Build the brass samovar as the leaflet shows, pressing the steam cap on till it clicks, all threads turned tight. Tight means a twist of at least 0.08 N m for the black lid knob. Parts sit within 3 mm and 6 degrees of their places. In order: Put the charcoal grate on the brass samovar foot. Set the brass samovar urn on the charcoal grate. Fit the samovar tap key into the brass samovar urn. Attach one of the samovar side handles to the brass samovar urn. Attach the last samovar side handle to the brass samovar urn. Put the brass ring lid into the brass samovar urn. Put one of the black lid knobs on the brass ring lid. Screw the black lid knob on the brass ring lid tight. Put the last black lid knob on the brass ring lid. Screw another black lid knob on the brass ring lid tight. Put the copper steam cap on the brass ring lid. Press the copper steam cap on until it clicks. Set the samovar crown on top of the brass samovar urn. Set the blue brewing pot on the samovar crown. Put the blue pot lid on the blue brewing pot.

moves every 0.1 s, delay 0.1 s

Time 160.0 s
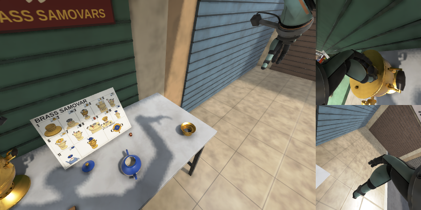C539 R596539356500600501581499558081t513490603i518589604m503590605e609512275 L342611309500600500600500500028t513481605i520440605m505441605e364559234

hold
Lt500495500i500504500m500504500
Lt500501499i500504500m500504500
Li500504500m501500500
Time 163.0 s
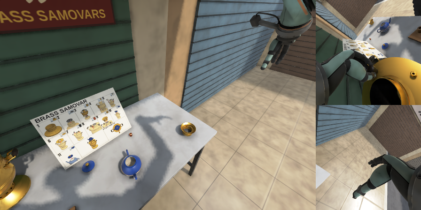C539 R596540356500600501581499558081t513490603i518589604m503590605e609512275 L342611309500600500423500437019t512476604i520444605m505445605e367569240

Lt500502500i500498500m500498500
Lt500502500i500497500m500497500
Lt500503500
Lt500503500i500499500
hold
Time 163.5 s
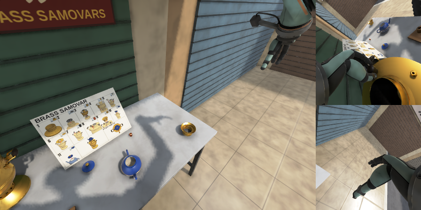C539 R596540356500600501581499558081t513490603i518589604m503590605e609512275 L342611309501600500422501437025t512479605i520441605m505441605e367569240

Lm501500500
L501498499500493500500
L501498499500472500500
L501498498500454500500i500499500m500499500
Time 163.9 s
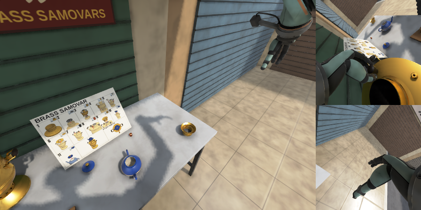C539 R596540356500600501581499558081t513490603i518589604m503590605e609512275 L342611309501600500429500430027t512481605i520441605m505441605e367569238

L500498497500447501500
L501498497500446501500
L502498499501447500500
L503498501502450500500i500501500e502450497
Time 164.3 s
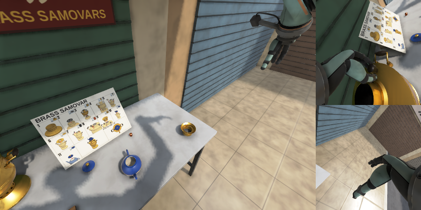C539 R596540356500600501581499558081t513490603i518589604m503590605e609512276 L342611309500600498501498400029t512481605i520439605m505440605e364559219

L503499501501453500500
L502499500501454499500
L500497499501452500500
L499497498501448501500
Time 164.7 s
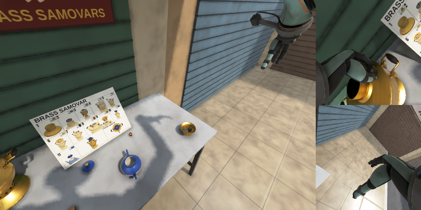C539 R596540356500600500581499558081t513490603i518589604m503590605e609512275 L342611309501600499567499425028t512481605i520440605m505440605e364544220

L499497499501446501500
L501498500500446500500
L502498500499463500500
L502498500499485501500
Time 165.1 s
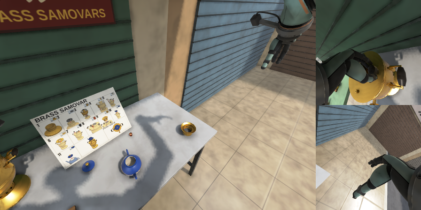C539 R596539356500600501581499558081t513490603i518589604m503590605e609512275 L342611309500600501600500493028t512481605i520440605m505440605e364557230

hold
hold
hold
hold
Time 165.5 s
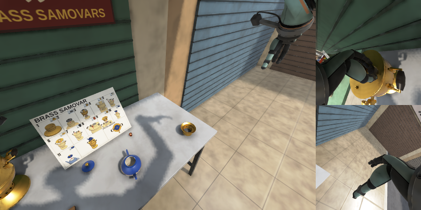C539 R596539355500600501581499558081t513490603i518589604m503590605e609512275 L342610309499600500600501500028t512481605i520440605m505440605e364559234

hold
L500500500
hold
hold
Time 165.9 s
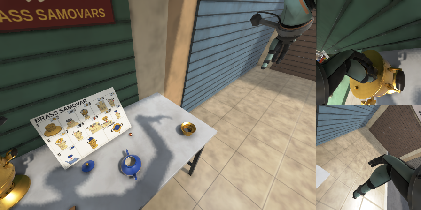C539 R596539356500600501581499558081t513490603i518589604m503590605e609512275 L342611309500600500600500500028t512481605i520440605m505440605e364559234

L501498498t500498500i500501500m500501500
Lt500494500i500505500m500505500
Li500505500
Lt500497500i500505500m500505500
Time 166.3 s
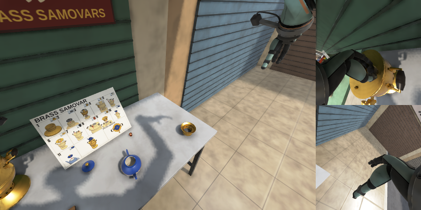C539 R596539356500600501581499558081t513490603i518589604m503590605e609512275 L342611309500600500600500500023t512478605i520443605m505442605e364559234

Lt500501500i500501500m500505500
Lm500505500
Lt501493498i499504499m500501499
Lt502486496i499506498m500503498
Lt501485496i499506498
Lm500504498
Li499507498
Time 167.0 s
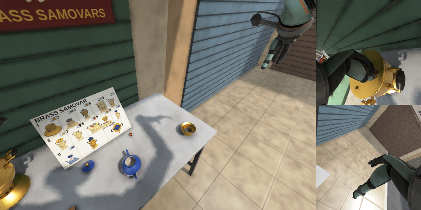C539 R596539356500600501581499558081t513490603i518589604m503590605e609512275 L342611309500600500600500500018t512476604i520445605m505446605e364559234

L500498499500516500500m500505498
L500498499500538499500
L500498498500550499500t502486496i499508498
L501498498501554500500t502484496i498509498m500506498
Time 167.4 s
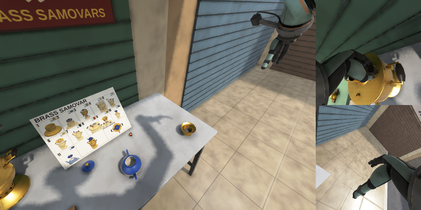C539 R596539356500600501581499558081t513490603i518589604m503590605e609512275 L342611309500600499593499464018t512476604i520445605m505446605e364555228

L501498499501552500500t502484495
L501498499500548500500
L500498500500546500500m499507497e499509492
L499498500501545500500e497544490
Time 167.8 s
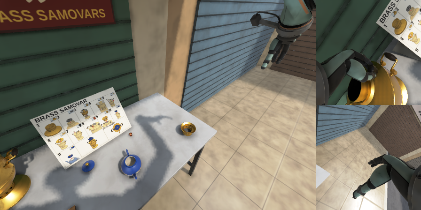C539 R596539356500600501581499558081t513490603i518589604m503590605e609512275 L342611309500600499542499409018t513476604i520445606m506446605e364543220

L499498499501547500500
L500498498500550500500
L502498499500553500500
L502498500500555500500
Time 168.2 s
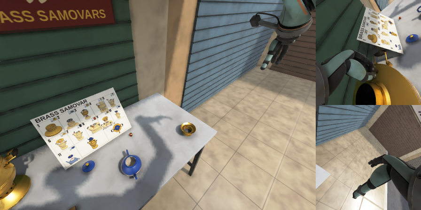C539 R596540356500600501581499558081t513490603i518589604m503590605e609512276 L342611309500600500471500404017t513476604i520445606m505446605e364563220

L502498500500551500500
L502498500500532501500
L502497499500512501500
Lt500484495i499510497m500505498
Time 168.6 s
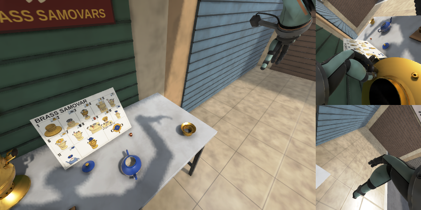C539 R596540356500600500581499558081t513490603i518589604m503590605e609512275 L342611309501600501423501436017t513476604i520445606m505447604e367569239

hold
hold
hold
L500497499
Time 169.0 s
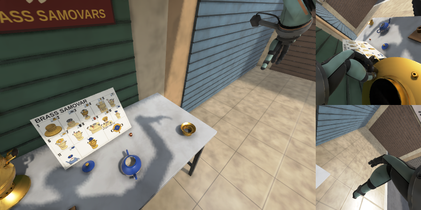C539 R596540356500600501581499558081t513490603i518589604m503590605e609512275 L342611309501600501422501437017t513476604i520445606m505446605e367569240

hold
hold
L501497498
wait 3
Lt500492498i499505499m500503499
Lt500499500i500501500m500501500
Lt500501500i500499500m500499500
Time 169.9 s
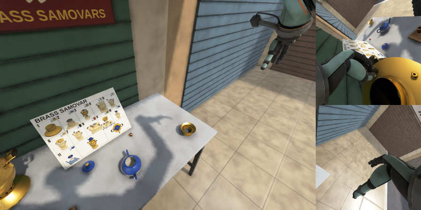C539 R596540356500600501581499558081t513490603i518589604m503590605e609512275 L342611309501600500422501437019t512477604i520445606m505446605e367569240

Lt500501500i500498500m500498500
Lt500502500i500498500m500498500
Lt500502500i500497500m500497500
Lt500503500i500497500m500497500
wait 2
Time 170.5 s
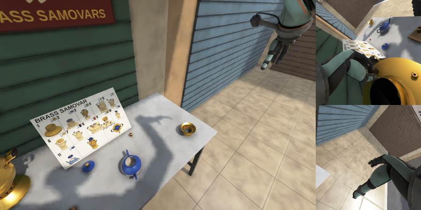C539 R596540356500600501581499558081t513490603i518589604m503590605e609512275 L342611309500600500422501437025t512480605i521441606m505442605e367569240

Lm501499500
L501499499500487500500
L500499498499465500500t501501500m500499500
L500498497500451500500
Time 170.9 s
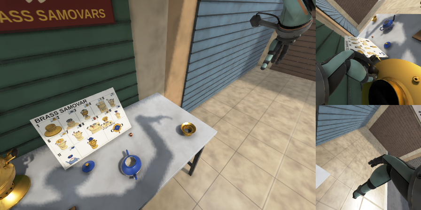C539 R596540356500600501581499558081t513490603i518589604m503590605e609512275 L342611309500600500427500431028t512481605i521440606m505441605e366569237

L500497497501447501500
L501497498501447501500
L503498500501449500500i499500499
L504499502501452499500
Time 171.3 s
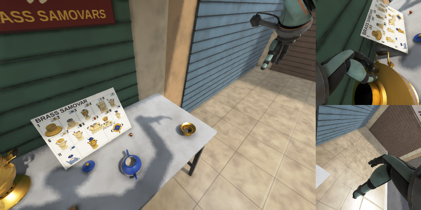C539 R596540356500600501581499558081t513490603i518589604m503590605e609512276 L342611309499600499506499400029t513481605i521440606m505440605e364558219

L503499501501454499500
L501498499501454500500
L500497498501451501500
L499497498501448501500
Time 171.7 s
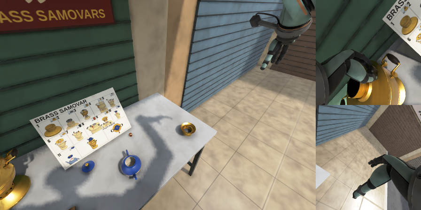C539 R596540356500600500581500558081t513490603i518589604m503590605e609512275 L342611309501600499569499428029t513481605i520440605m505440605e364544220

L500497499500446500500
L501498500500448500500
L502498501500467501500
L502498500499488501500
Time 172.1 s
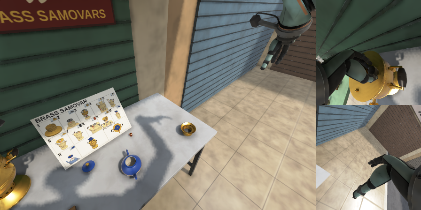C539 R596540356500600501581499558081t513490603i518589604m503590605e609512275 L342611309500600501600500495029t513481605i520440605m505440605e364557231

hold
hold
hold
L501499500
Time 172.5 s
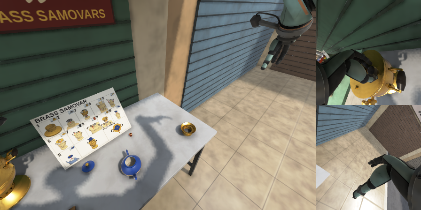C539 R596540356500600501581499558081t513490603i518589604m503590605e609512275 L342611309499600500600501500029t513481605i520440605m505440605e364559234

Lt500495500i500504500m500505500
hold
Lt500495500i500504500m501505500
Lt499500500i500504500m501505500
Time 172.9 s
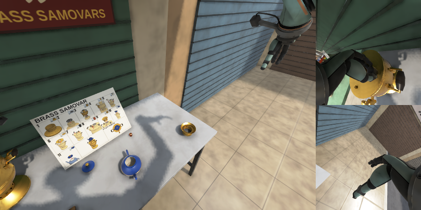C539 R596540356500600501581499558081t513490603i518589604m503590605e609512275 L342611309500600500600500500022t513478605i520443605m505444605e364559234

Lt500501500i500504500m501500500
Li500504500
Li500504500m499499499
Lt500493499i500501500m499504499
Lt500488497i500502499m499506498
Lt500490498m500505499
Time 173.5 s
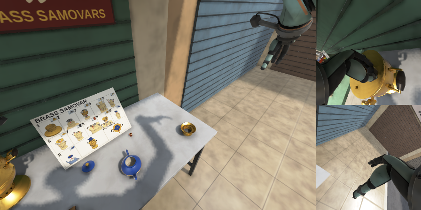C539 R596540356500600501581499558081t513490603i518589604m503590605e609512275 L342611309500600500600500500020t513479605i520447606m505445605e364559234

Lt500490498i499503499m500505499
Lt500489497i499504498m500506498
L500499498500510500500
L500499498500531499500
L500498498500548499500t500488497i499505499m500506498
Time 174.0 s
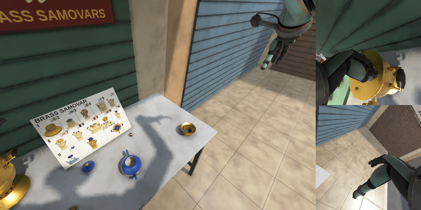C539 R596540356500600501581499558081t513490603i518589604m503590605e609512275 L342611309500600500599500488018t513477604i520447604m505446605e364558232

L500498498501554500500t500486496m500507497
L501499498501553500500t500485495i499506498m500508497
L501499499500549500500t500484495i499507498
L500499500500546500500e500501493
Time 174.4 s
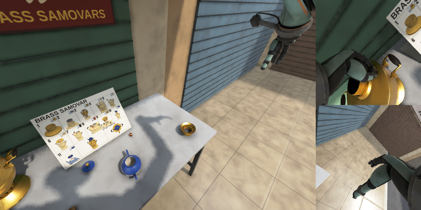C539 R596540356500600501581499558081t513490603i518589604m503590605e609512276 L342611309500600499562499421018t514477604i519447605m506446605e364545221

L498498500501546500500e497533489
L498498499501546500500
L498498498501549499500
L500498498500553499500
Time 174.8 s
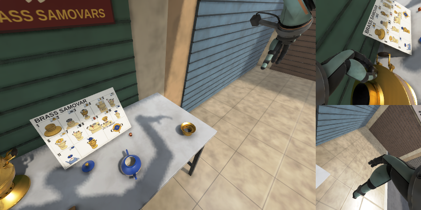C539 R596540356500600501581499558081t513490603i518589604m503590605e609512275 L342611309499600499497499400018t515477604i520447605m506446605e363554217

L502499499500554500500
L502499499501554500500t498485496m499509497
L502498499501539500500
L501498499500517500500
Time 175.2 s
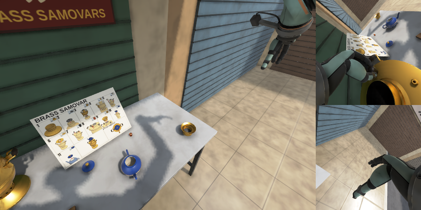C539 R596540356500600501581499558081t513490603i518589604m503590605e609512275 L342611309500600501427501431018t514477604i520447605m505446605e366568234

hold
L501498498t498488496i500505498m500507497
Lt498491498i500503499m500506498
L501498499t499496499i500502500m500503499
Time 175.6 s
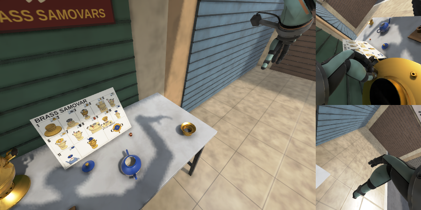C539 R596539356500600501581499558081t513490603i518589604m503590605e609512275 L342611309500600501422501437018t513477604i520447605m505446605e367569240

Lt501500500i499500500m499500500
Lt501501500i499499500m500499500
Lt500501500i500498500m500498500
Lt500502500i500498500m500498500
Lt500503500i500496500m500496500
Li500497500m500497500
Lm500497500
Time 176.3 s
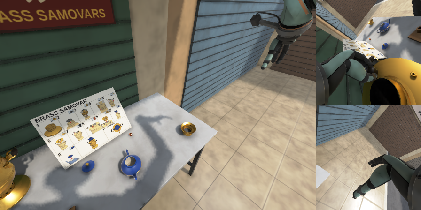C539 R596540356500600501581499558081t513490603i518589604m503590605e609512275 L342611309500600500422501437024t513480605i519444605m505443606e367569240

Li500499500
L501498499500499500500
L500499499500483500500
L500499498500462500500
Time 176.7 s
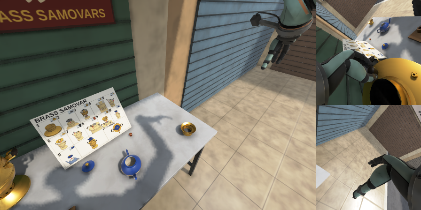C539 R596540356500600501581499558081t513490603i518589604m503590605e609512275 L342611309500600500423500437028t513481605i519442605m505440606e367569239

L500498497500449500500
L501497497500446500500
L502497499501447501500i500499500
L502498501501449501500t499500500
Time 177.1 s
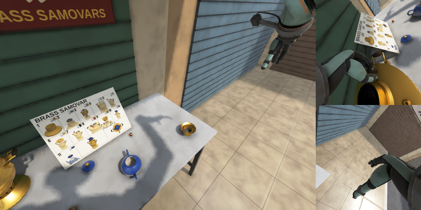C539 R596539356500600501581499558081t513490603i518589604m503590605e609512275 L342611309500600499470499404029t513482605i519441605m505440606e364561220

L503499501501453500500
L503499500501455499500
L502498499501454499500t500499500
L499497499501450501500
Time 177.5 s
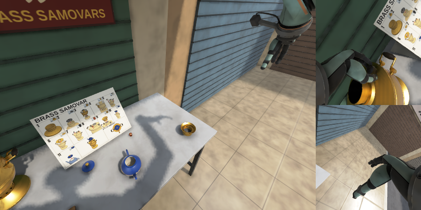C539 R596540356500600500581500558081t513490603i518589604m503590605e609512275 L342611309500600498551498414029t513482605i519441605m505440606e364543220

L499497499501447501500
L500498499501446501500
L502498500500451501500
L503498501499471501500
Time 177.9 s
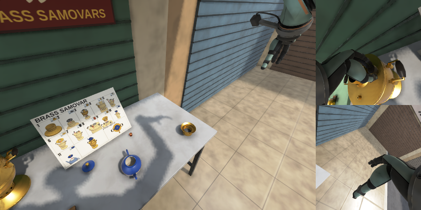C539 R596539356500600501581499558081t513490603i518589604m503590605e609512275 L342611309500600501597500475028t513481605i519441605m505440606e364554228

L502498500
hold
hold
hold
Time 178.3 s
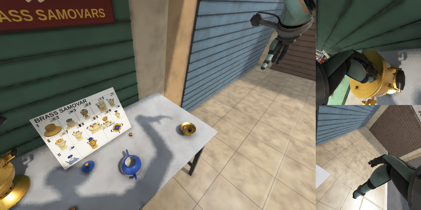C539 R596540356500600501581499558081t513490603i518589604m503590605e609512275 L342611309499600500600501500028t513481605i519441605m505440606e364559233

hold
L501500500
hold
hold
